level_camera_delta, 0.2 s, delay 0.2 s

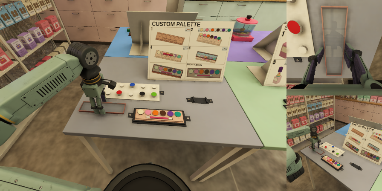R -188 450 365, 0 100 0, -7 0 -100, 57. Camera 473, 0 73 69, 100 0 0

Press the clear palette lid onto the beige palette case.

R526467484500500500492
